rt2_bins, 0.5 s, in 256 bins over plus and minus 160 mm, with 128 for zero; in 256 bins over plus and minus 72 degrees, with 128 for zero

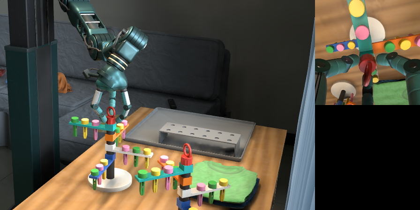R 446 -452 222, 0 0 -100, 63 78 0, 32, tips 0 -24 152, 22 13 152, -21 12 151. Base. Camera 964 -1640 702, -28 90 -32, 95 31 5

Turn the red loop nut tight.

0 128 129 128 128 128 207 193 128 127 128 130 128 129 127 128 129 128 128 128
